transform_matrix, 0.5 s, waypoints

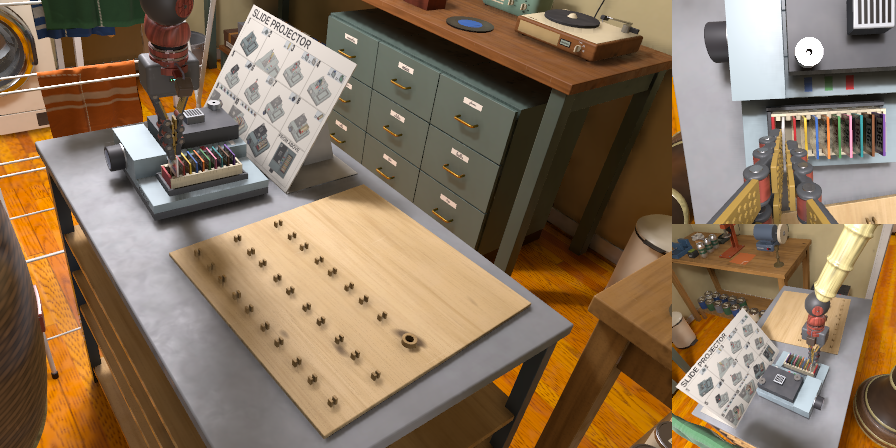R 471 383 130, 0 11 -99, 100 6 0, 2. Base. Camera 226 -590 671, 44 68 -58, 87 -48 10
matrix: -0.058 0.998 -0.001 0.471 0.993 0.058 0.106 0.383 0.106 0.005 -0.994 0.130; gripper: 0.002
base: 0.000 0.000 0.000

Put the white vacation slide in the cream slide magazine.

matrix: -0.061 0.998 0.011 0.470 0.998 0.061 0.022 0.389 0.022 0.012 -1.000 0.118; gripper: 0.000
